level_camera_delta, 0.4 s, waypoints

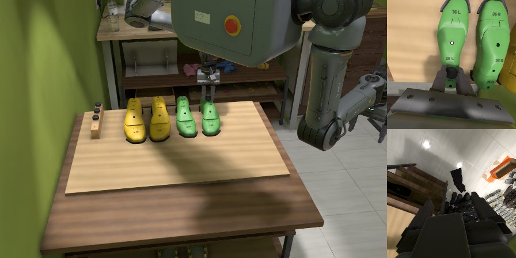R 602 730 1070, 0 100 0, 73 0 -68, 94. L 59 780 1433, 0 100 0, -100 0 3, 26. Base. Camera 892, 0 55 83, 100 1 0

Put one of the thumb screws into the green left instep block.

R500500500 L500505500500511500474 B500500500
